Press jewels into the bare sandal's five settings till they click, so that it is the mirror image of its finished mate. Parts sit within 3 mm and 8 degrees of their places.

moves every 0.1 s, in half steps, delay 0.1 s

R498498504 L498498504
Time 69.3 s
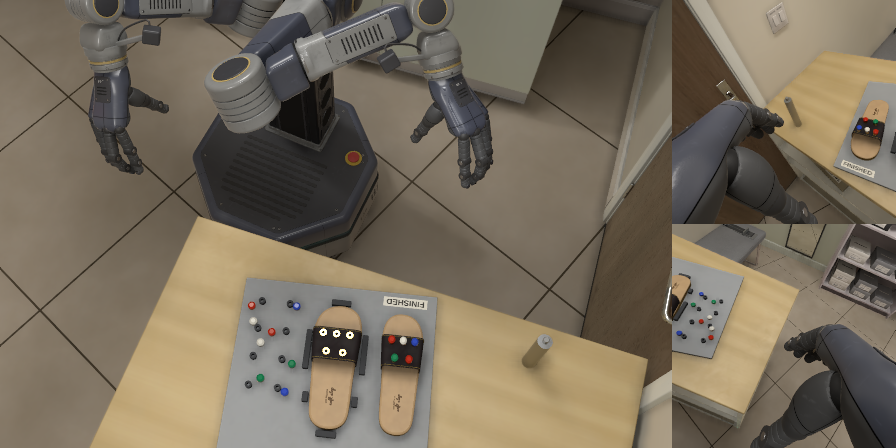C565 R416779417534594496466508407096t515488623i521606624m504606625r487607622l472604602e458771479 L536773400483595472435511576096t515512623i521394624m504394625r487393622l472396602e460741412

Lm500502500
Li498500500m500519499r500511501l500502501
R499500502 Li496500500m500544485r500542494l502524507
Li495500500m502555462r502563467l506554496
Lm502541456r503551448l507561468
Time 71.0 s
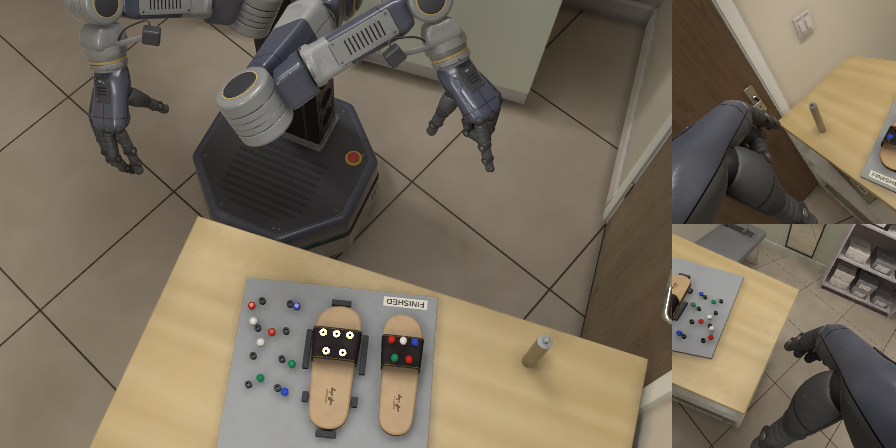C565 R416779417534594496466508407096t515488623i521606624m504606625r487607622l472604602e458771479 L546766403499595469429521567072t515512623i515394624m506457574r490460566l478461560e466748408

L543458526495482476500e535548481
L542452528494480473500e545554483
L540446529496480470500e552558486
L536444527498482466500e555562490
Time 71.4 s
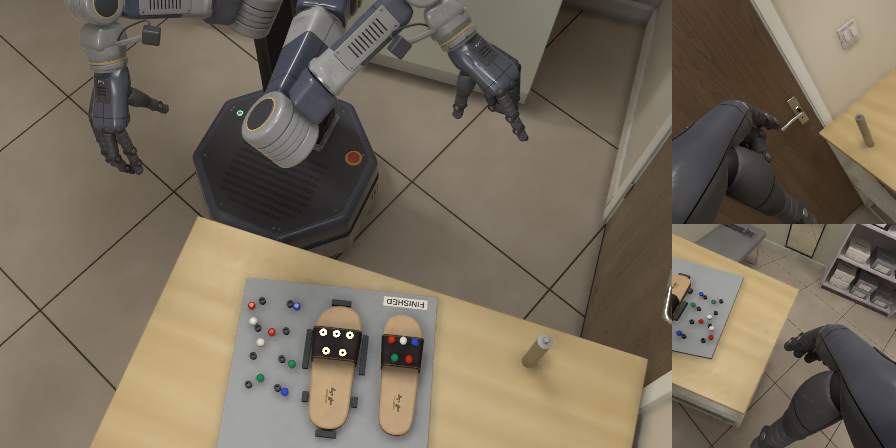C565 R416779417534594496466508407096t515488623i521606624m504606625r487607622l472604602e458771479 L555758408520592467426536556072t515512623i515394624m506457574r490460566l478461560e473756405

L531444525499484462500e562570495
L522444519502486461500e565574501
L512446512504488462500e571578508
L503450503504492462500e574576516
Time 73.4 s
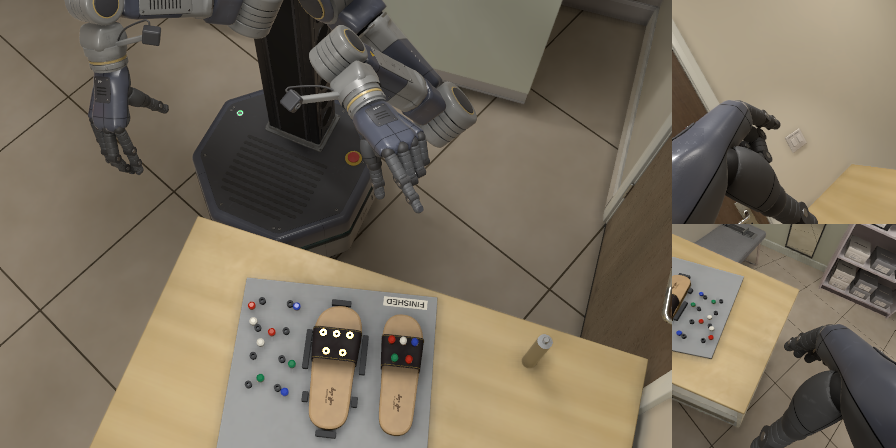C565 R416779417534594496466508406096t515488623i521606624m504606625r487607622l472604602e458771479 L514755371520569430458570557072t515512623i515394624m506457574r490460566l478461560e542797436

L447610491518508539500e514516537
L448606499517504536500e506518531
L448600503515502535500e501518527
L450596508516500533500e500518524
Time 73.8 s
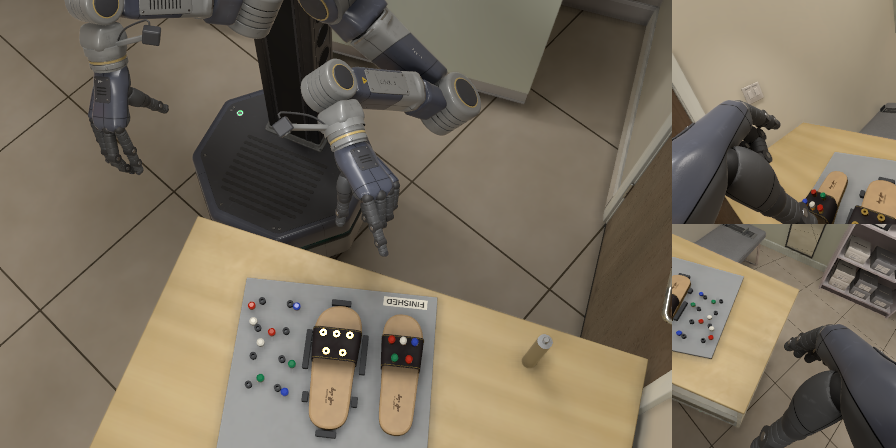C565 R416779417534594496466508407096t515488623i521606624m504606625r487607622l472604602e458771479 L502781369495579440444548567072t515512623i515394624m506457574r490460566l478461560e545800444

L450590515515498531500e497518521
L452582518514498528500e495516520
L455574522513498525500e496514518
L459566523514498524500e495514515
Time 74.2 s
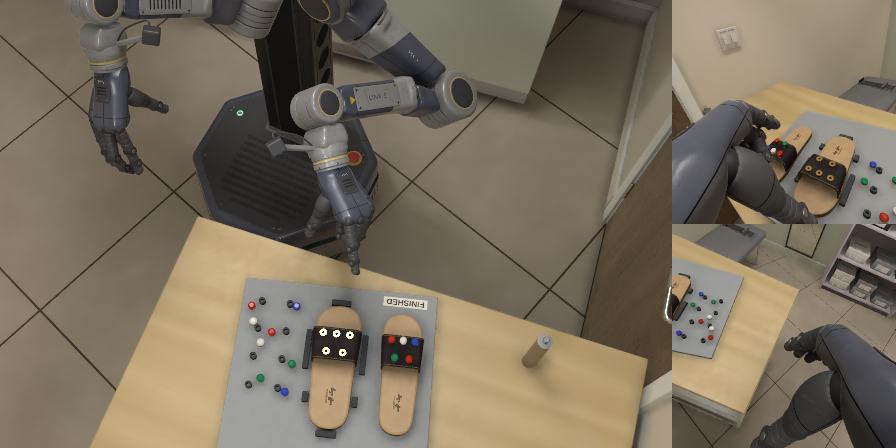C565 R416779417534594496466508407096t515488623i521606624m504606625r487607622l472604602e458771479 L490801373477582448434526570072t515512623i515394624m506457574r490460566l478461560e545804449

L462558522512498523500e496512514
L466550522511498520500e497510512
L472542523511498516500e496508509
L475534522508498512500e497506507
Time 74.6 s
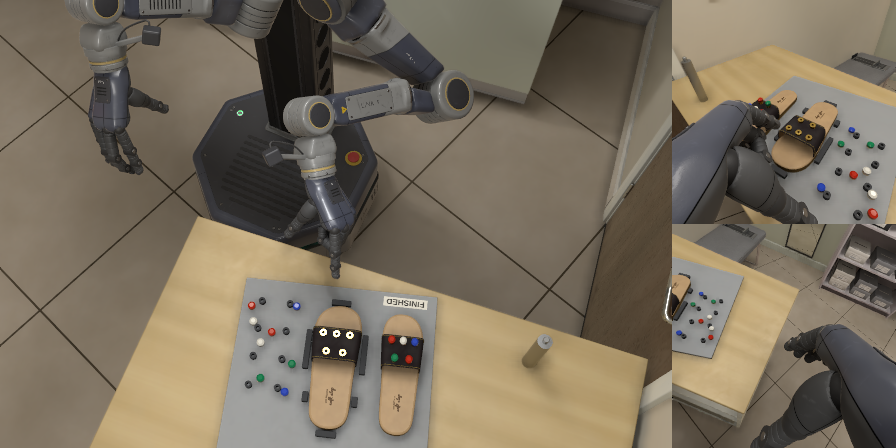C565 R416779417534594496466508407096t515488623i521606624m504606625r487607622l472604602e458771479 L482814377464582455430509571072t515512623i515394624m506457574r490460566l478461560e544807453

L479526517507498510500e498506505
L485520513506498507500e497504503
L491512509502498505500e498502504
L496504505501500503500
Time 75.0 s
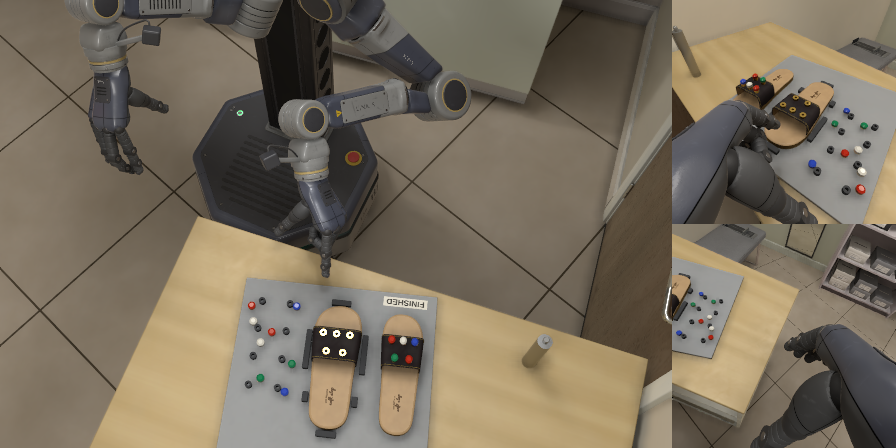C565 R416779417534594496466508406096t515488623i521606624m504606625r487607622l472604602e458771479 L478819380460581458428501570072t515512623i515394624m506457574r490460566l478461560e543809454

hold
hold
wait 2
L498496504
L499496506
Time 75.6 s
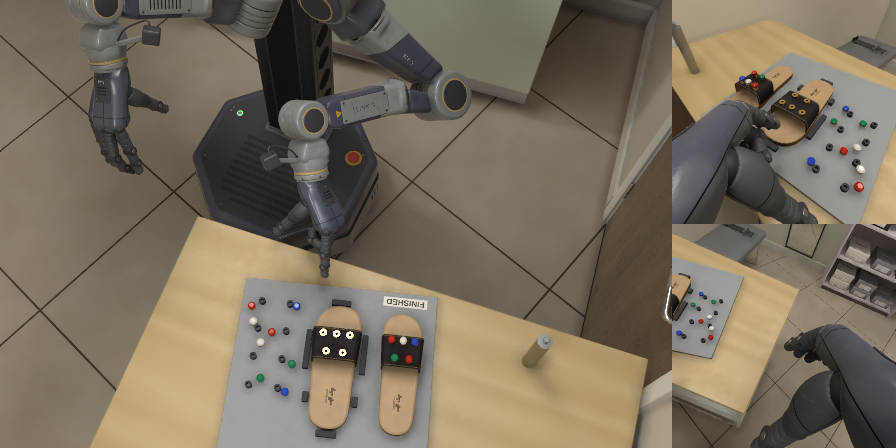C565 R416779417534594496466508407096t515488623i521606624m504606625r487607622l472604602e458771479 L477820381459581458428500570072t515512623i515394624m506457574r490460566l478461560e543809454

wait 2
L499498502
hold
L496500500t500492502i500508502
L488500497t500488501i500511501
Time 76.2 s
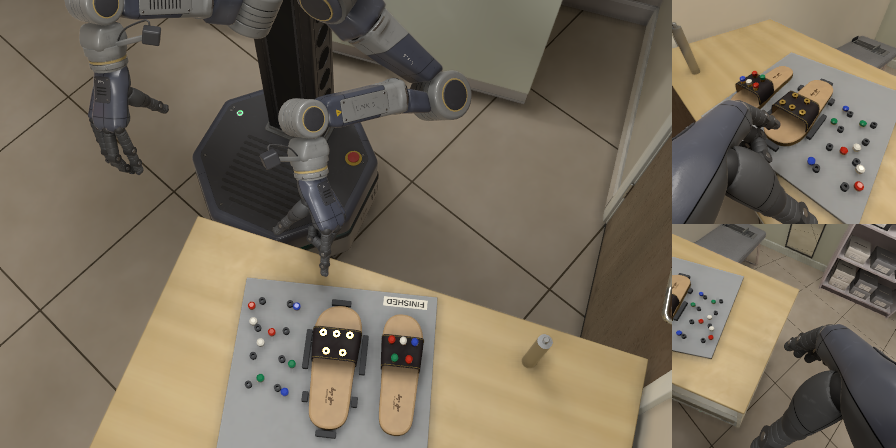C565 R416779417534594496466508407096t515488623i521606624m504606625r487607622l472604602e458771479 L477820381459581458428500570071t515512623i515395624m506457574r490460566l478461560e543809454

L481502494t500488501i500512501
L477504492500498500500t500489500i500512500
L475506491t500489500i500513500
L472506490497498501500t500489500i500512500
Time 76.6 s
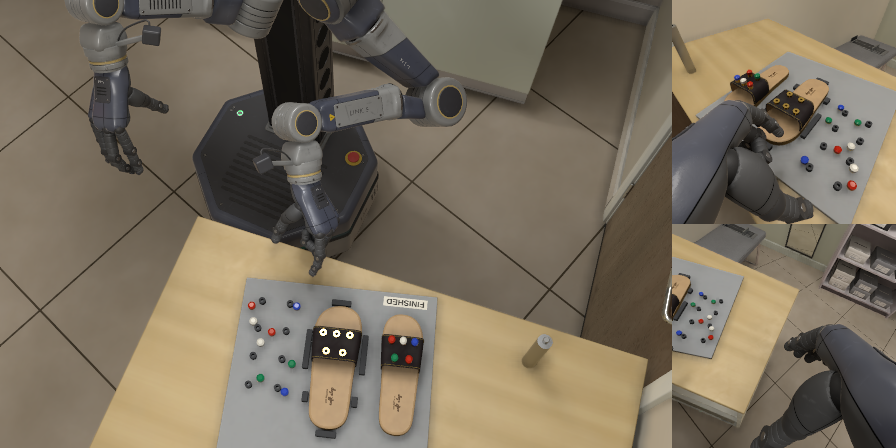C565 R416779417534594496466508407096t515488623i521606624m504606625r487607622l472604602e458771479 L473821379459581458428500569048t515497625i515411626m506457574r490460566l478461560e539810449

L471508487497498501500t500489500i500512500
L468512488497498501500t500490500i500512500
L468516488497496501500t500490500i500512500e477502474
L468518488t500491500i500505500
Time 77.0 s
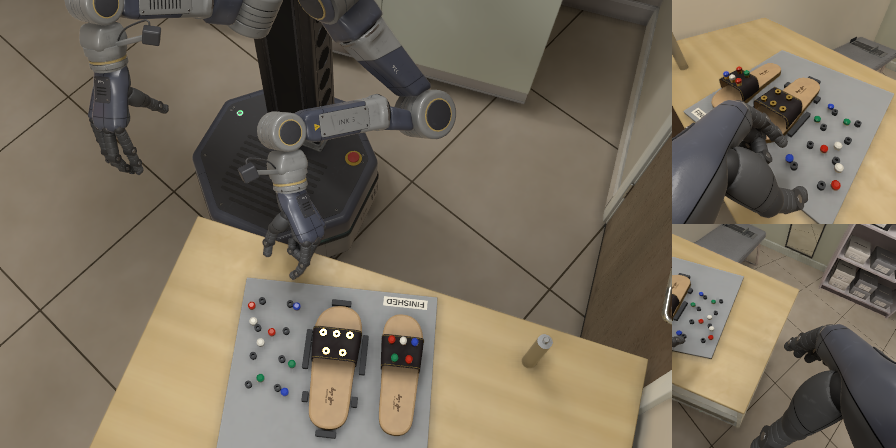C565 R416779417534594496466508407096t515488623i521606624m504606625r487607622l472604602e458771479 L468823376459580456427500568029t515485625i515425626m506457574r490460566l478461560e535812446

L469522486499498502500t500490500i500505500
L471524487499496502500t500498499i500506499l500500499
L476526489t501486496i502519495m500500498r500500497l501500498
L480526491497498501500t500498499i500502499m500500501r500500499l500500499
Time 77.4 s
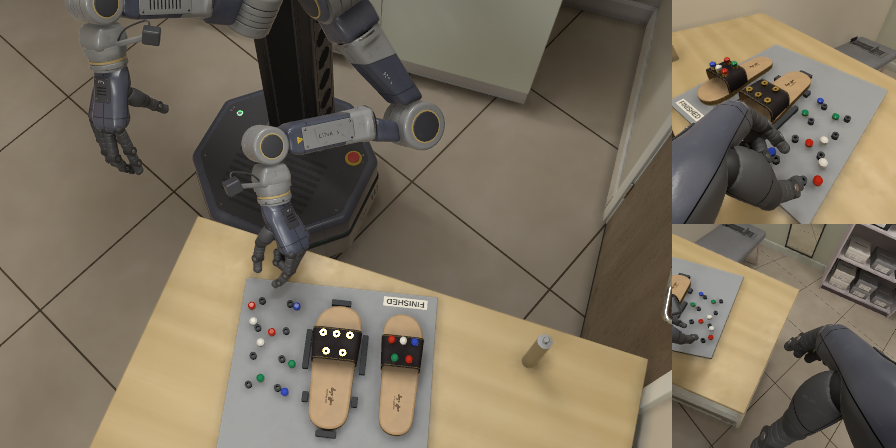C565 R416779417534594496466508407096t515488623i521606624m504606625r487607622l472604602e458771479 L461828372460580455425500566015t515475625i516433625m506457574r490460566l478461560e529813441

L484524493497498501500t501486497i501510497m500500499r500500499l500499499
L487524494t499504502i498491503m500500501r500500501l500500501
L489522495t500498500i500502500l501500500e494500495
L491520496500498500500t499506502i499492502l500500501
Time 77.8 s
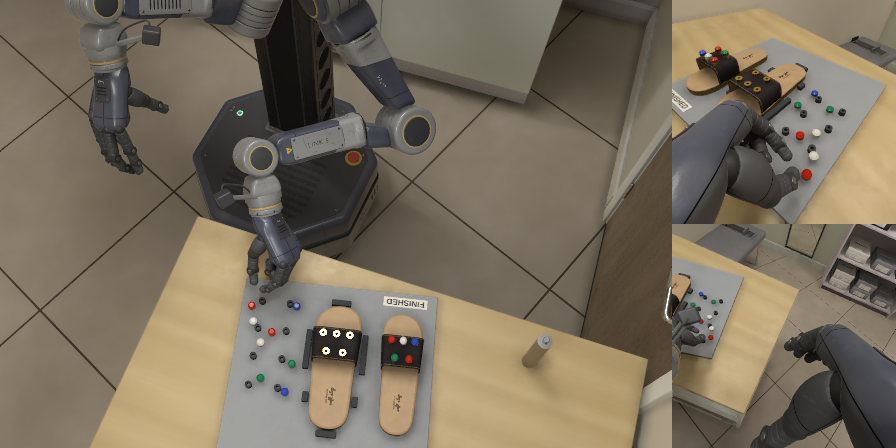C565 R416779417534594496466508407096t515488623i521606624m504606625r487607622l472604602e458771479 L457835370460579453424500565004t516467623i516440624m506457573r490460565l479461559e526814441

L493518497
L495514498
L496512500
L496510500t500501500
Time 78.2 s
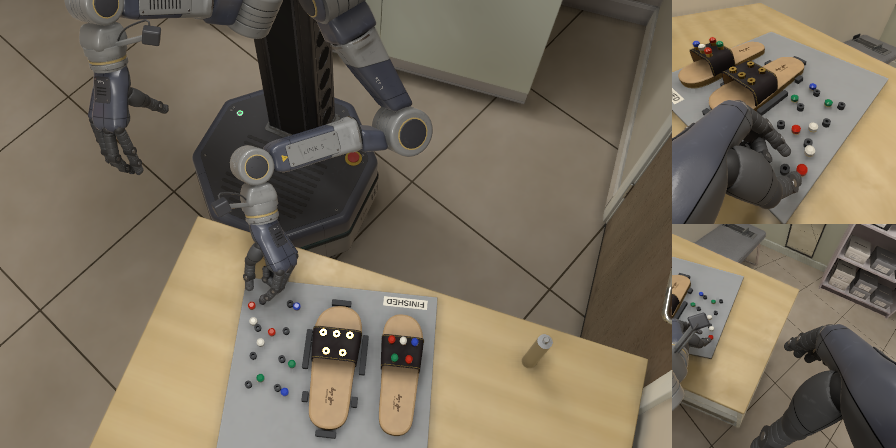C565 R416779417534594496466508407096t515488623i521606624m504606625r487607622l472604602e458771479 L456838369460579453424500565010t515471624i516435625m506457574r490460566l478461560e525815441

L498506499
hold
hold
hold
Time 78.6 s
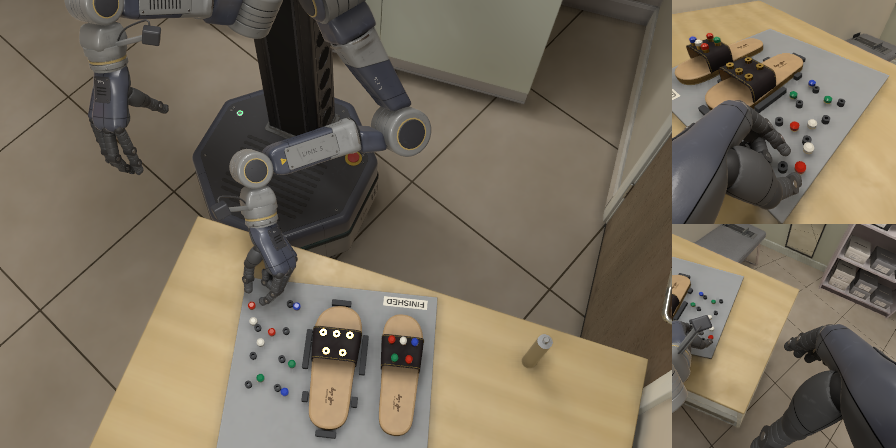C565 R416779417534594496466508407096t515488623i521606624m504606625r487607622l472604602e458771479 L455840368460579453424500564011t515472624i516435625m506457574r490460566l478461560e524816441

L496504498
L494512495
L491516491
L491518491
L493516492
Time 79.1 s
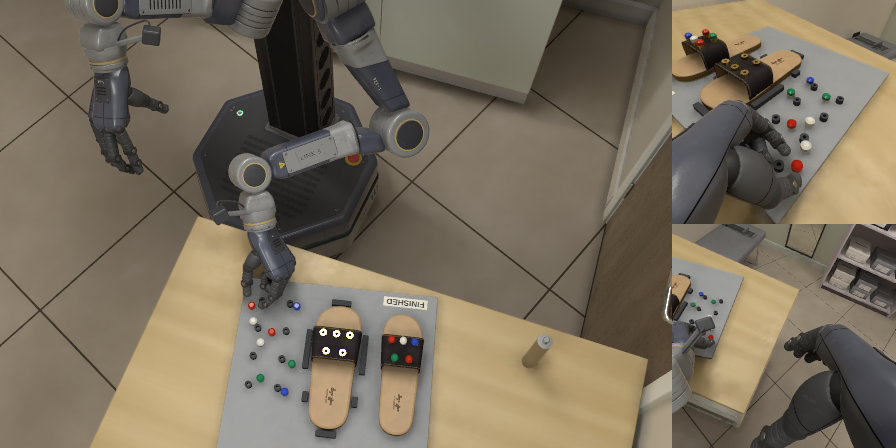C565 R416779417534594496466508407096t515488623i521606624m504606625r487607622l472604602e458771479 L454842367460579453424500564011t515472624i516435625m506457574r490460566l478461560e523816441

L494510495e497496492
hold
hold
hold
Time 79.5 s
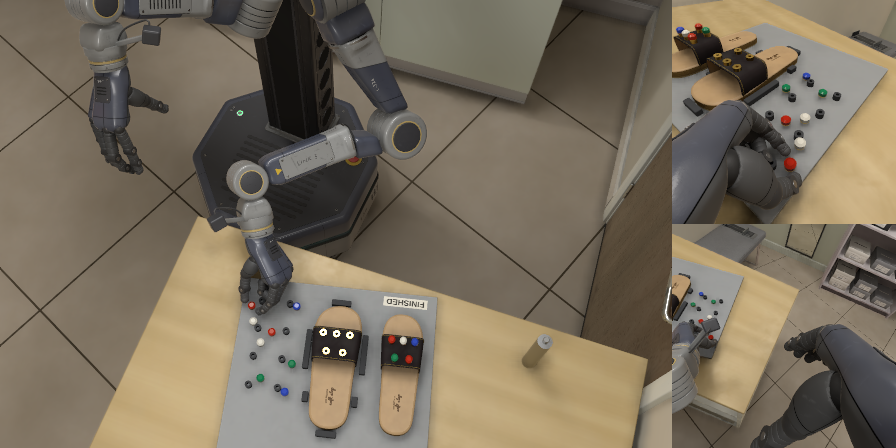C565 R416779417534594496466508406096t515488623i521606624m504606625r487607622l472604602e458771479 L453845365460579453424500564010t515471624i516435625m506457574r490460566l478461560e522816440

hold
Lt500497500i500503500
Lt500496500i500504500
Lt500496500i500504500
Lt500495500i500504500
Li500504500
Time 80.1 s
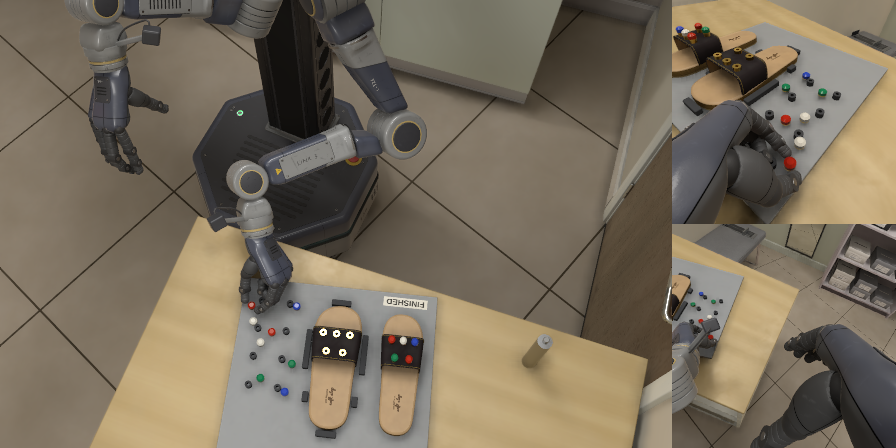C565 R415779417534594496466508407096t515488623i521606624m504606625r487607622l472604602e458771479 L453845365460579453424500565007t516469624i516439625m506457574r490460566l478461560e522816440

Lt499495500i500505500
Lt499498499i500501499
Lt500492498i501506498m500500499r500500499l501500499
Lt501487496i502511496m500500497r500500497l501500497
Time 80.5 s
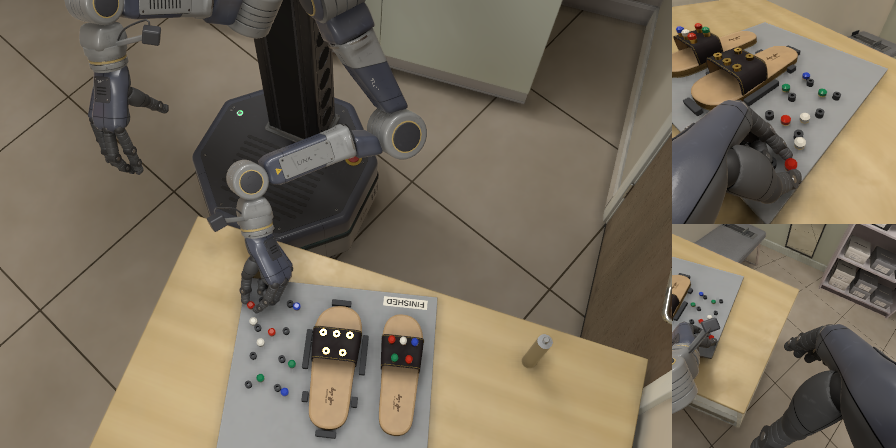C565 R416779417534594496466508407096t515488623i521606624m504606625r487607622l472604602e458771479 L453845365460579453424500565004t516468625i516441626m506457574r490460566l478461560e522816440

Lt501484495i502513496
L500498500m500500497r500500497l501500497
L506486496t500486496i502511497m500500497r500500497l501500498
L515470491t500492498i501507498m500500497l500500498
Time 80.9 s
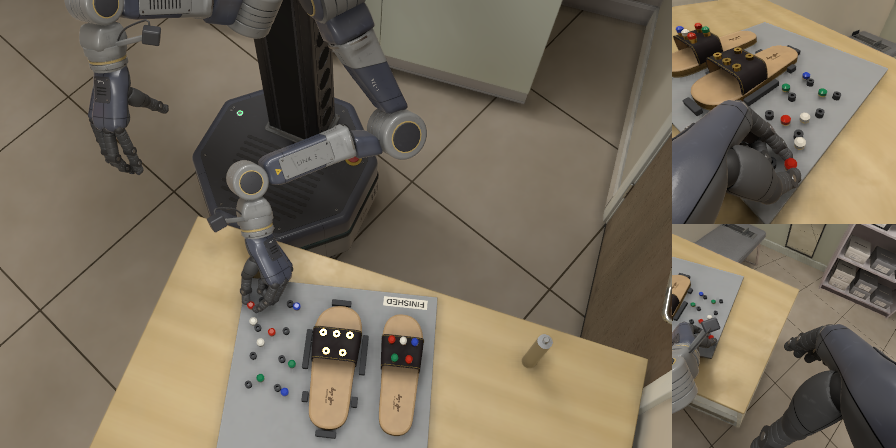C565 R416779417534594496466508407096t515488623i521606624m504606625r487607622l472604602e458771479 L453845365460579453424500564002t516466624i516442625m506457571r490460562l479461556e523815439

L531460479t500494498i501506498m500500497r500500497l500500498
L548456467m500500497l500500498e531478494
L564456454m500500497r499499498l500499498e542470495
L575458446m500499498e545470498
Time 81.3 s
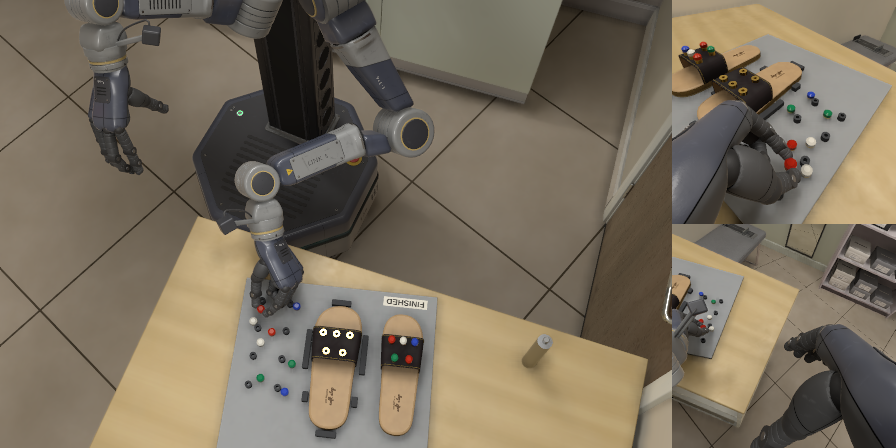C565 R416779417534594496466508406096t515488623i521606624m504606625r487607622l472604602e458771479 L460838360461579453423500564003t515467624i516442626m506456567r491460559l479461554e527813439

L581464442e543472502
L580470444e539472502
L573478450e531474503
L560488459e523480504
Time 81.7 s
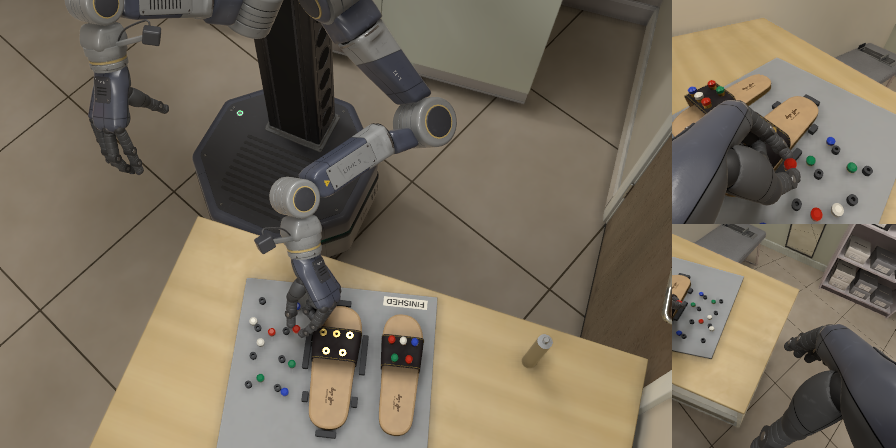C565 R416779417534594496466508407096t515488623i521606624m504606625r487607622l472604602e458771479 L477830347460579453424500565003t515467624i516442626m506455565r490459558l478460553e536806438

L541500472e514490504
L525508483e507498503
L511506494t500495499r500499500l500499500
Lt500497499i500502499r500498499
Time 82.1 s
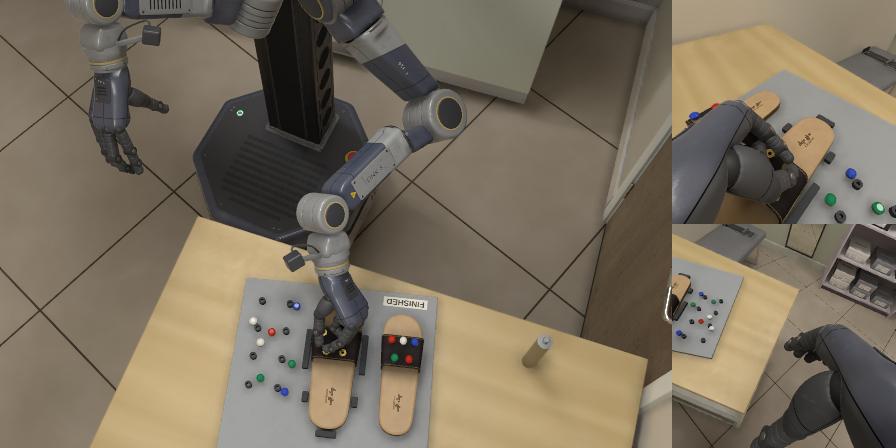C565 R416779417534594496466508407096t515488623i521606624m504606625r487607622l472604602e458771479 L488830340460579453424500565000t516461623i517447624m506455565r490459558l478460553e539803439

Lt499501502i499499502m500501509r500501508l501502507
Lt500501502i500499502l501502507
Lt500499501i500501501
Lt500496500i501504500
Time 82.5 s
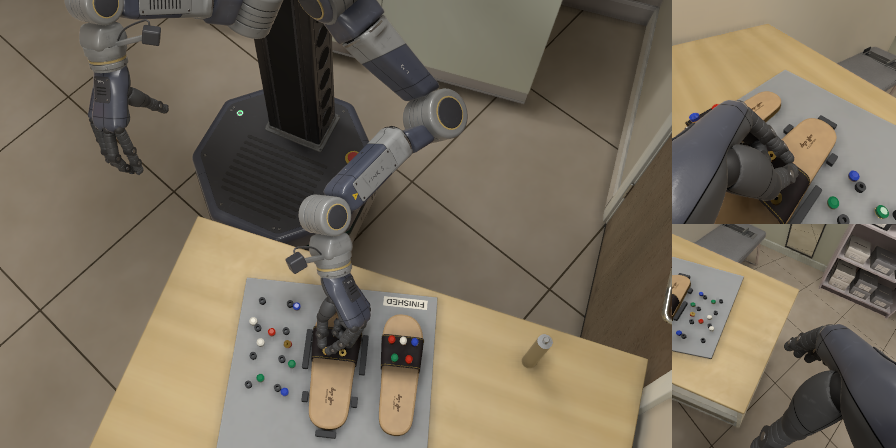C565 R416779417534594496466508407096t515488623i521606624m504606625r487607622l472604602e458771479 L488830340460579453424500565000t515462624i516446626m506457572r490460564l479461558e539803439

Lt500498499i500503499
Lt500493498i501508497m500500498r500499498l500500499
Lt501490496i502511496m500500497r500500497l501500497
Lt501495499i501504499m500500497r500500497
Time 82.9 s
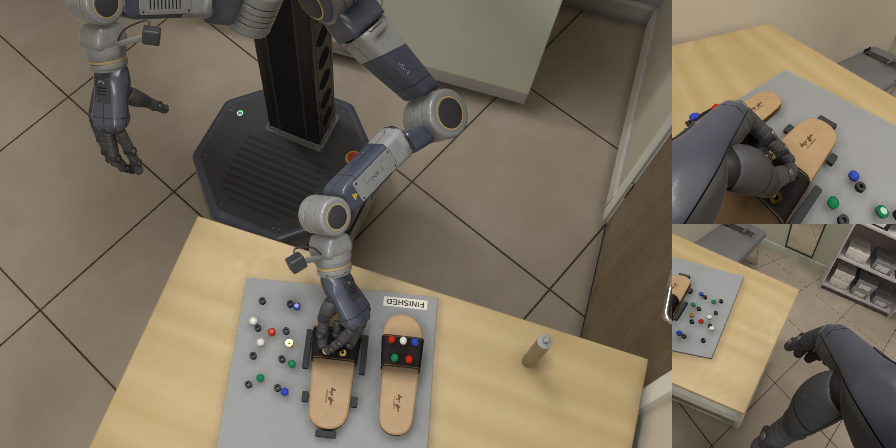C565 R416779417534594496466508407096t515488623i521606624m504606625r487607622l472604602e458771479 L488830340460579453424500564000t515460624i517449625m506456573r490460565l479461559e539803439

Lt500496499m500500497r500500498
L496486505499502497500t500500499i499500500m500500499
L490476507498506495500t500507500i499492500m500500502r500500502l500500501
L486476507499514487500t500512500i498487500m500500504l500500502
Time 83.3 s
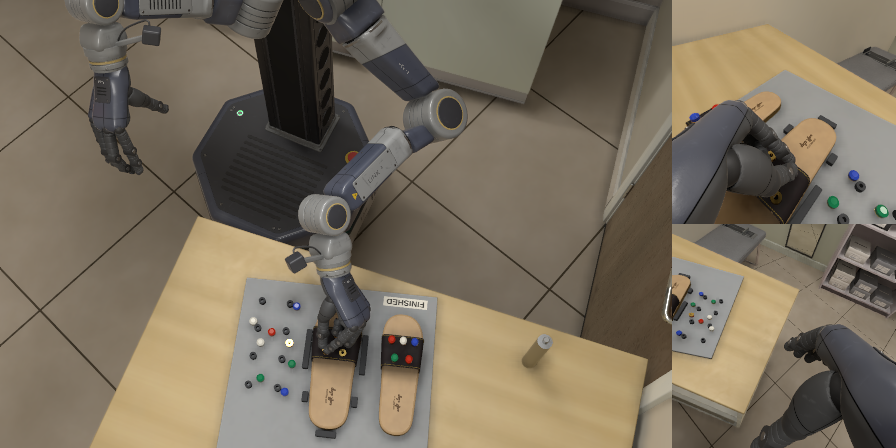C565 R416779417534594496466508407096t515488623i521606624m504606625r487607622l472604602e458771479 L487828340461579453424501565000t515460624i516448626m506456570r490460563l479461557e540802439

L482482510499520478500
L480488511501524474500r500500502l500500502
L481492509501526474500l500500501e512470483
L482494510499524473500e513470486
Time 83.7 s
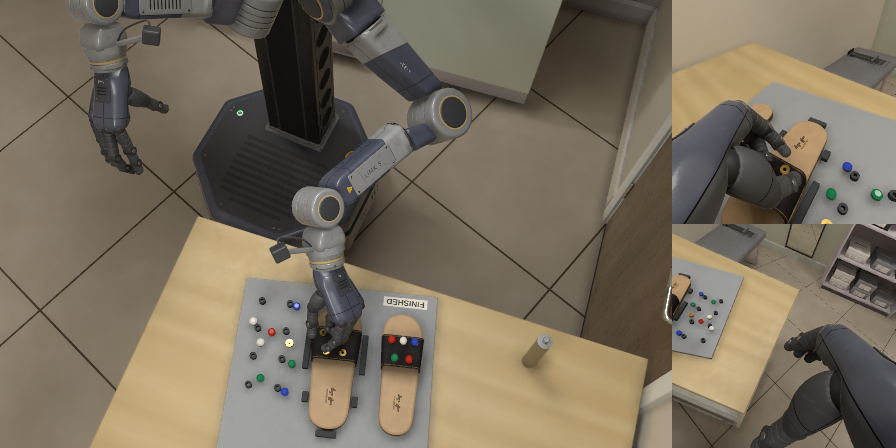C565 R416779417534594496466508407096t515488623i521606624m504606625r487607622l472604602e458771479 L484826342467585458435511575010t515471624i515436626m506456574r490460565l479461559e541799436

L482494510499524473500
L483496508499526473500
L485498509499524473500
L485500509500524476500
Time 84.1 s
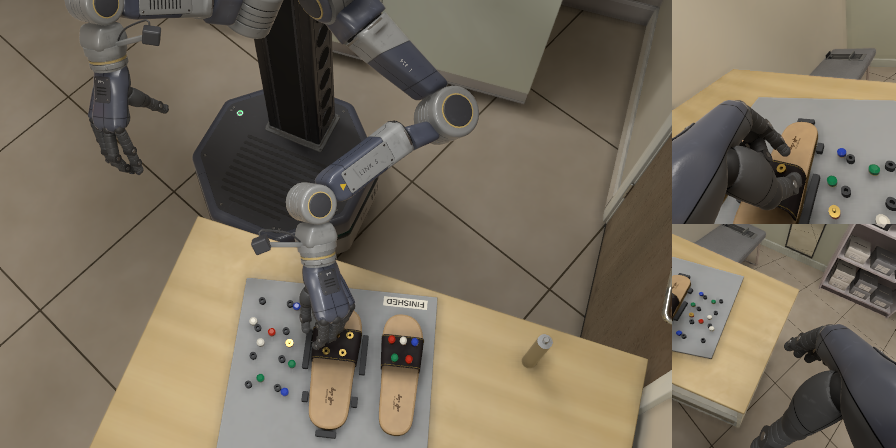C565 R416779417534594496466508406096t515488623i521606624m504606625r487607622l472604602e458771479 L481825343477590463454523586011t515472624i515435626m506456574r490460566l479461560e543793433

L483498508500524476500e505470485
L485500509499524473500
L485502509499524473500
L486502507500524476500
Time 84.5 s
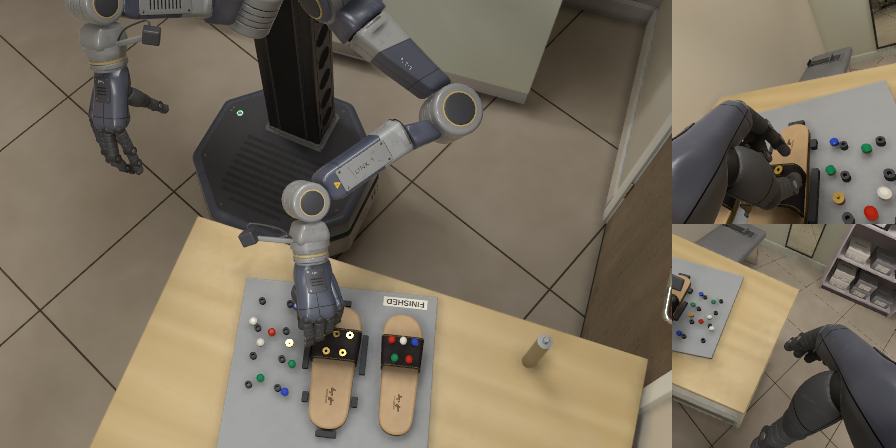C565 R416779417534594496466508407096t515488623i521606624m504606625r487607622l472604602e458771479 L478826345489594466476530592011t515472624i515435626m506456574r490460566l479461560e544787430

L486500507500524476500
L485502509501524474500
L485502509499526473500e496466480
L485504509499526473500
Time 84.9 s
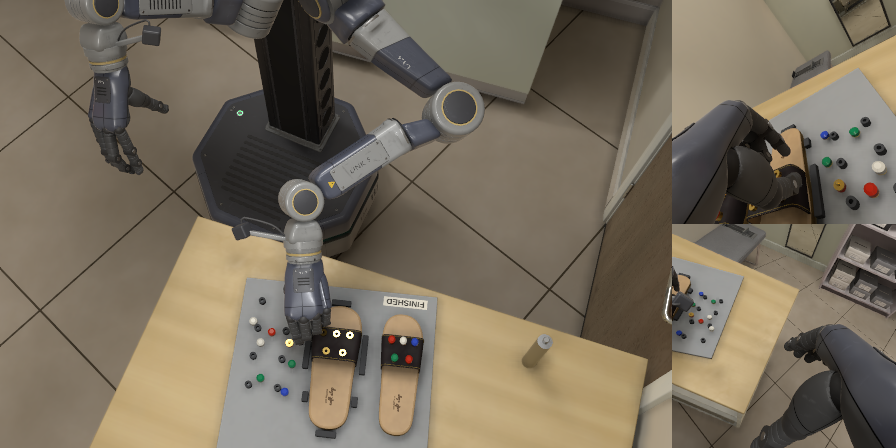C565 R416779417534594496466508407096t515488623i521606624m504606625r487607622l472604602e458771479 L475827346503594467503533594011t515472624i515435626m506456574r490460566l479461560e544779426

L488504508501524474500
L488504508500524476500
L486506507498524475500
L485506509499524473500
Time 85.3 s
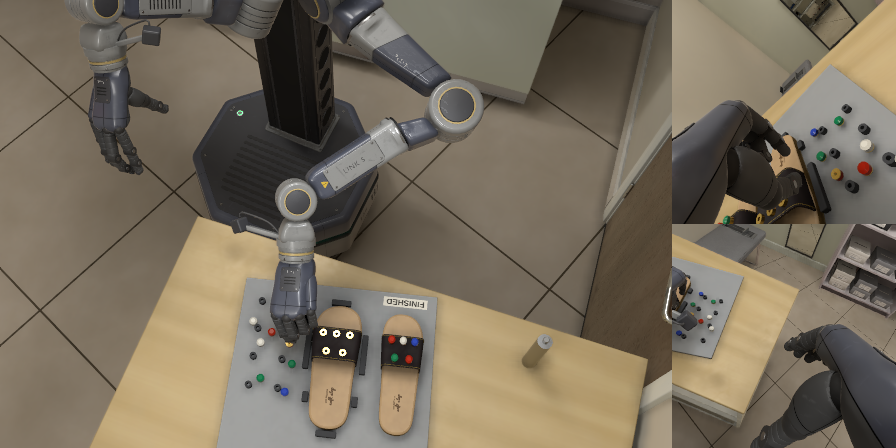C565 R416779417534594496466508407096t515488623i521606624m504606625r487607622l472604602e458771479 L473828347516592465527530591011t515472624i515435626m506456574r490460566l479461560e542774423

L488506508499524473500
L488510508501524474500e489472484
L488510508500524476500e486470483
L489510506500524476500
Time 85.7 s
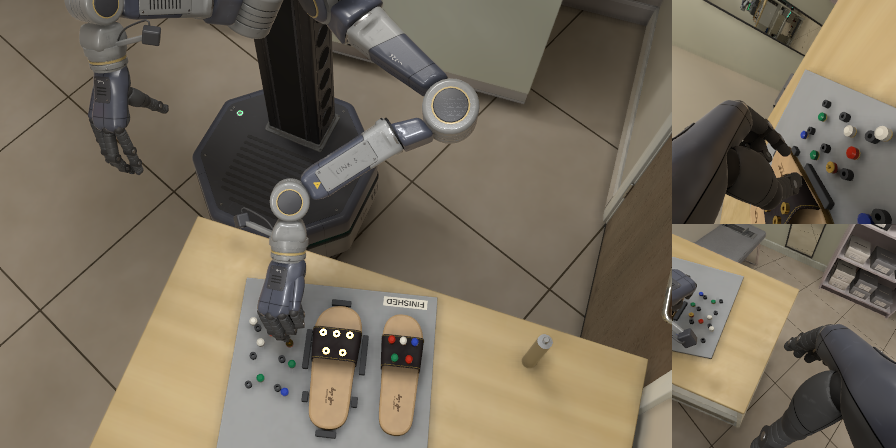C565 R416779417534594496466508407096t515488623i521606624m504606625r487607622l472604602e458771479 L471830348526588461547523585011t515472624i515435626m506456574r490460566l479461560e541769420

L489512506499524473500
L490514507499524473500
L489516506501524474500
L491518505501524474500
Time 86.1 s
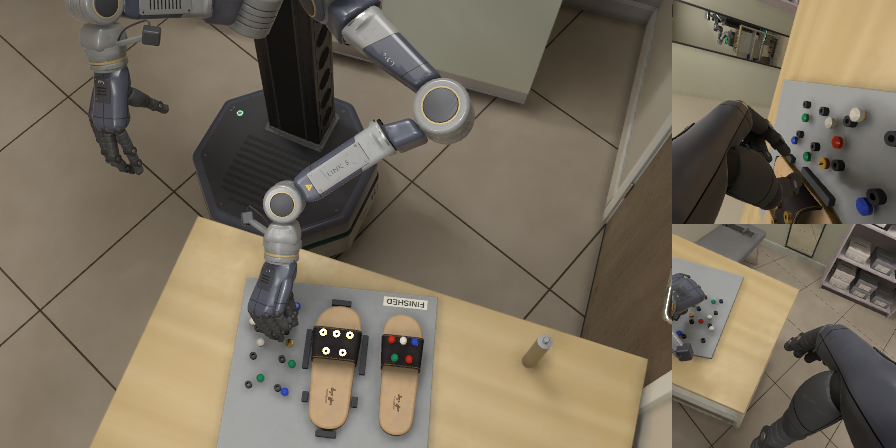C565 R416779417534594496466508407096t515488623i521606624m504606625r487607622l472604602e458771479 L469833349535582455566512575011t515472624i515435626m506456574r490460566l479461560e537764417

L494522504500524476500
L497526501500514485500e484500491
L499526497500506496500e489512495
L500518500e495512498
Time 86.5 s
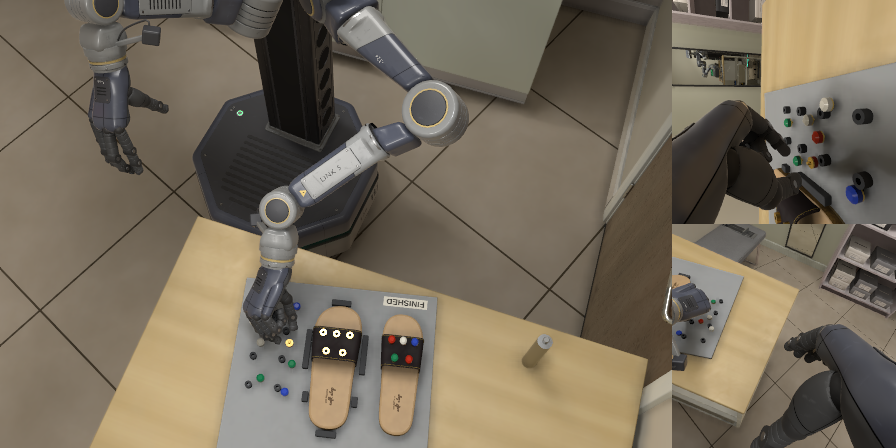C565 R416779417534594496466508406096t515488623i521606624m504606625r487607622l472604602e458770480 L468839349541576450578500563011t515472624i515435626m506456574r490460566l479461560e533763414

hold
hold
hold
L503504499
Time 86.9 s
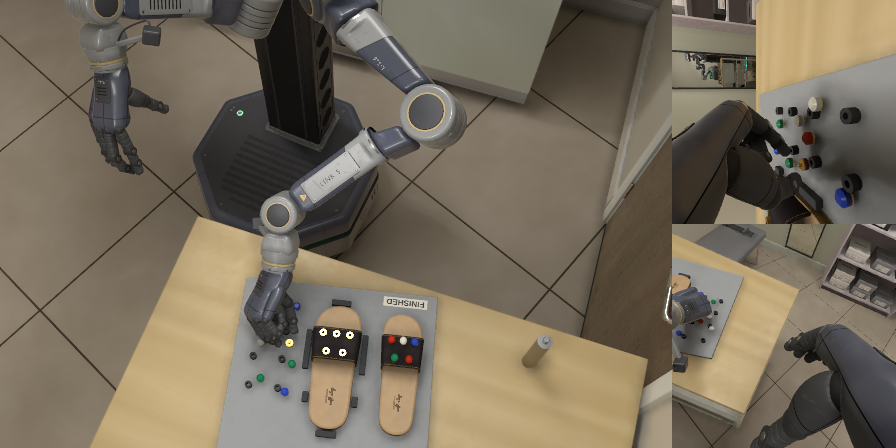C565 R416779417534594496466508407096t515488623i521606624m504606625r487607622l472604602e458771479 L468840348541576449578500563011t515472624i515435626m506456574r490460566l479461560e533763414

L503512497
L506516496
L506516496
L503514497498500499500
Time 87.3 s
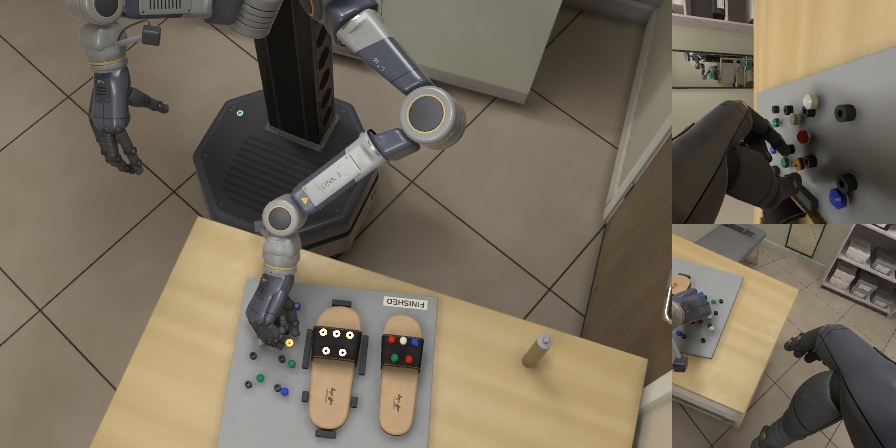C565 R416779417534594496466508407096t515488623i521606624m504606625r487607622l472604602e458771479 L469843347541576449578500563011t515472624i515435626m506456574r490460566l479461560e533765414

L501510498
L500504500
hold
Li500499500
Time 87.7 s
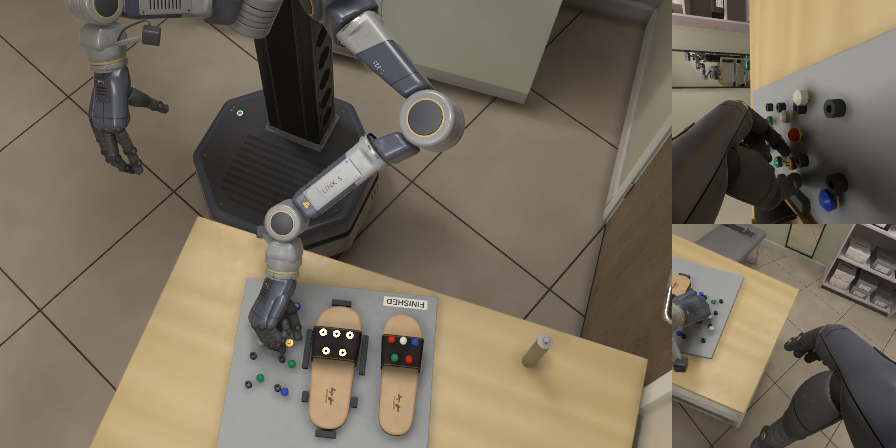C565 R416779417534594496466508407096t515488623i521606624m504606625r487607622l472604602e458771479 L470845346541575449578500563011t515472624i515435625m506456574r490460566l479461560e533767414

hold
Lt500496500i500505500
hold
Li501506500
Lt500496500i501508499
Li501508499
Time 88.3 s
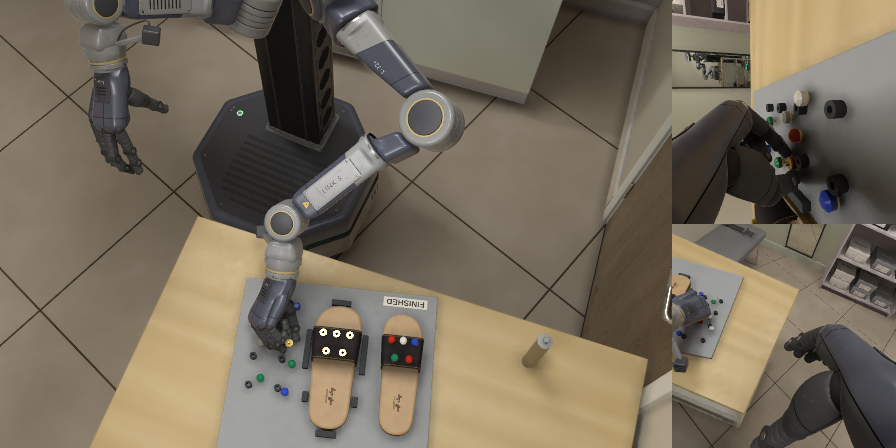C565 R415779417534594496466508407096t515488623i521606624m504606625r487607622l472604602e458771479 L469845346541575448578500563005t515468624i515439626m506456574r490460566l479461560e533767414

Lt500497500i501508499
Li501506498
Lt501492498i502511496m500500498r500499498l500500498
Lt502487495i503516494m500500497r500500497l501500497
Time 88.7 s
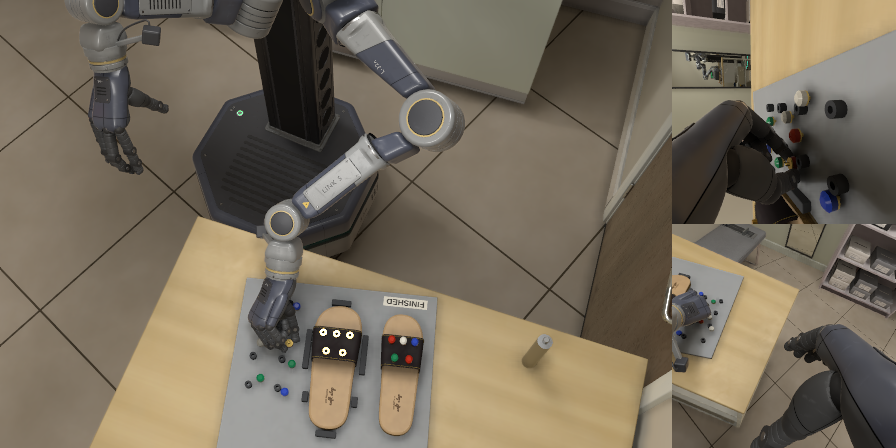C565 R416779417534594496466508407096t515488623i521606624m504606625r487607622l472604602e458771479 L469845346541575448578500563003t515467625i516441626m506456574r490460566l479461559e533767414

Lt502486495m500500497r500500497
L500498504t502486495i503516494m500500497r500500497l501499497
L500484504t501487496m500500497r500500497
L500468504502498501500m500500497r500500497l500500498
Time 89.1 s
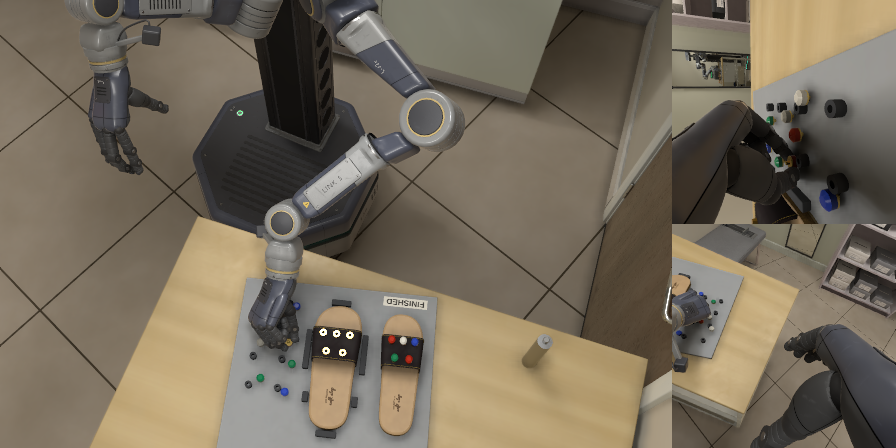C565 R416779417534594496466508406096t515488623i521606624m504606625r487607622l472604602e458771479 L470845347541575449578500563001t515465624i516442626m506456570r490460562l479460556e533767414

L500460504502492510500t501491497i501512496m500500497r500500497l500500498e508472501
L499462508504486521500t501494499i501508498m500500497l500500498
L499466508506482527500m500500497r500499498l500499498
L500472509507482529500i501507498
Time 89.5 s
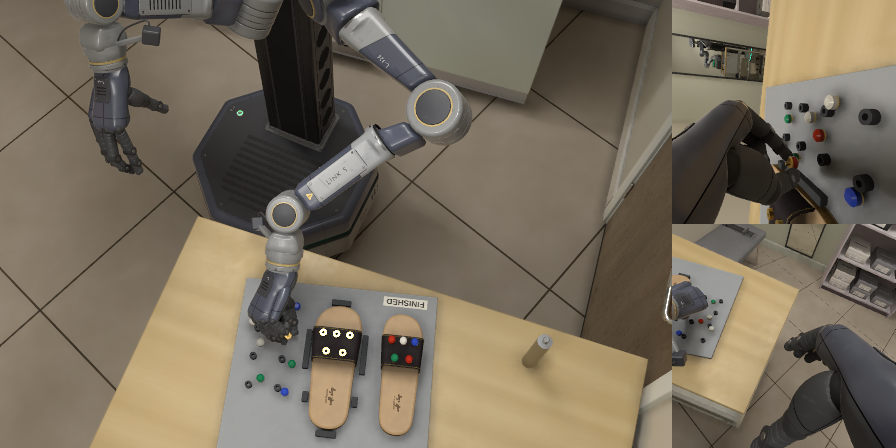C565 R415779417534594496466508407096t515488623i521606624m504606625r487607622l472604602e458771479 L469837348536581454572507569003t515467624i516442626m507456567r490460559l479460553e536763415

L500478511507482529500r500499499
L500482511505480528500
L499484513505480528500
L498486514505482528500
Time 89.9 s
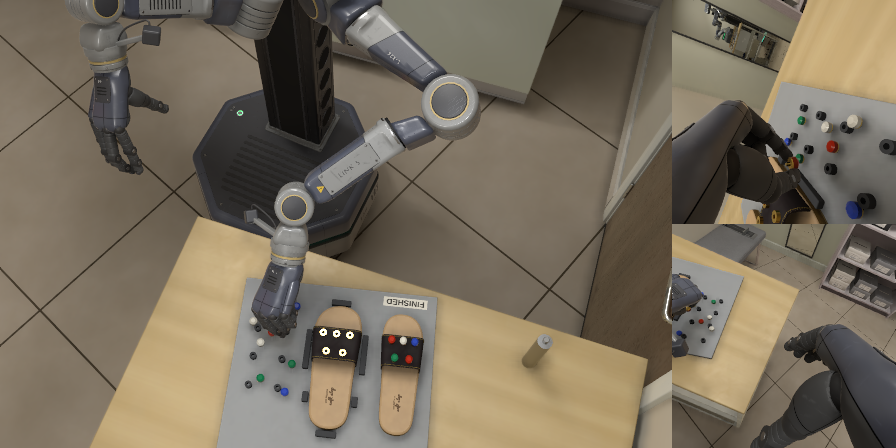C565 R416779417534594496466508407096t515488623i521606624m504606625r487607622l472604602e458771479 L469833350521590463557519580003t515467625i516442626m507456565r490459558l479459552e542768421

L500490515505482528500e517522521
L499492517507482529500
L499492517507480529500
L499496517507480529500
